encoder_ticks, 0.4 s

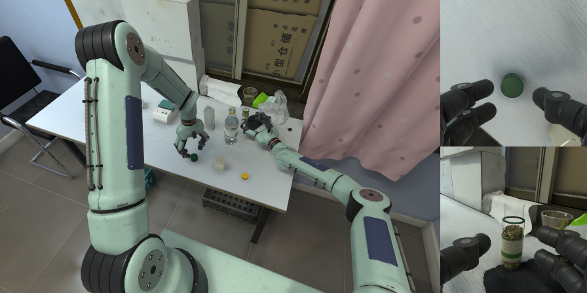R joints 20 103 52 63 92 24 -113, 841 155 67, 68 73 -7, 73 -68 0, 52, tips 0 -38 176, 15 36 178, -15 36 178. L joints 6 40 -11 106 -34 37 137, 563 349 73, 0 0 -100, 76 -64 0, 43, tips 0 34 176, 15 -32 178, -15 -32 178. Torso joints 522. Camera 41 27 852, 58 22 -78, 35 -94 0
2280,3222,2644,2768,3093,2324,763,52,0,-38,176,15,36,178,-15,36,178,2118,2504,1928,3253,1658,2471,3608,43,0,34,176,15,-32,178,-15,-32,178,522

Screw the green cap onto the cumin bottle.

2280,3222,2644,2768,3095,2324,761,53,0,-38,176,15,37,178,-15,37,178,2124,2543,1919,3250,1666,2424,3626,44,0,34,177,15,-32,178,-15,-32,178,522
